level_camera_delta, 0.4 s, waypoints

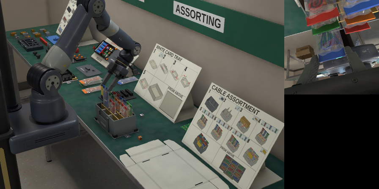R -175 817 1763, -55 74 -39, 56 -1 -83, 55. Base. Camera 1000, 0 44 90, 100 0 0

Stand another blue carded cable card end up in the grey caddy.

R501539500500500500497 B500500500
